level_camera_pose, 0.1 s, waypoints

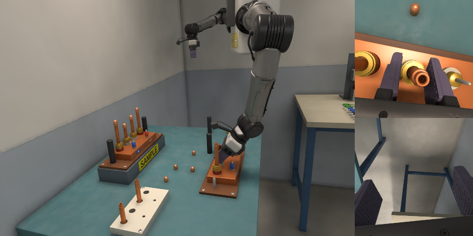R 102 106 1740, 0 100 0, 7 0 100, 94. L 132 441 868, -62 76 19, 29 -1 96, 31. Base. Camera 519, -2 30 95, 100 8 0
R526527685500600500507500600094 L533610467438576519529499596031 B500500500

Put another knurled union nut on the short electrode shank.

R525526685500600500507500600094 L533610467443576531548500588041
